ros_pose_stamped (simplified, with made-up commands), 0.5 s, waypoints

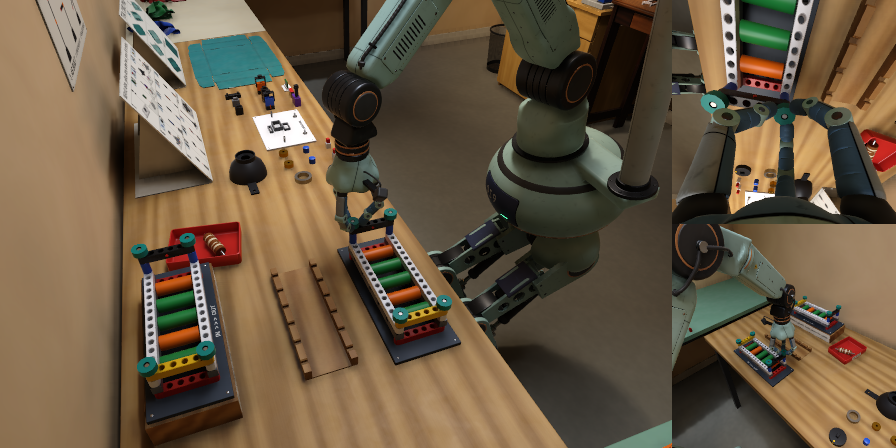R 453 146 102, 0 0 -100, 97 -25 0, 19, tips 0 -17 146, 17 6 146, -13 12 146. Base. Camera 647 838 683, -17 -75 -64, -97 25 -3
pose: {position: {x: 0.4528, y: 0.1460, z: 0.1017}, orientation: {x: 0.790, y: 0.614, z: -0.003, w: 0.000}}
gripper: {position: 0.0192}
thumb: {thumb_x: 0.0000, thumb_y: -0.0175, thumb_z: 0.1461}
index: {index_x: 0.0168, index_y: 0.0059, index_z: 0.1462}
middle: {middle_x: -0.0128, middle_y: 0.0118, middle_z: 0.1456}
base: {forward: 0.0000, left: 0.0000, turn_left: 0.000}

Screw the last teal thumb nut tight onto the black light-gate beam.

pose: {position: {x: 0.4528, y: 0.1460, z: 0.1017}, orientation: {x: 0.958, y: 0.288, z: -0.002, w: 0.001}}
gripper: {position: 0.0033}
thumb: {thumb_x: 0.0000, thumb_y: -0.0037, thumb_z: 0.1397}
index: {index_x: -0.0060, index_y: 0.0040, index_z: 0.1365}
middle: {middle_x: -0.0027, middle_y: -0.0069, middle_z: 0.1363}
base: {forward: 0.0002, left: -0.0004, turn_left: 0.000}
